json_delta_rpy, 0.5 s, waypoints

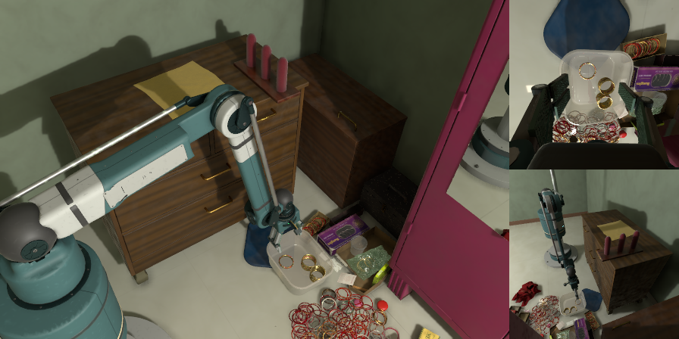R 687 -563 206, 13 -11 -99, 70 -70 17, 110. Camera -482 -645 1807, 69 14 -71, 20 -98 1

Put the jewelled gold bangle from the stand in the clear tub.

{"arm": {"position": {"x": 0.2, "y": 0.1, "z": 89.8}, "rotation": {"roll": 0.1, "pitch": 0.0, "yaw": 0.0}, "grip": 0.68}}
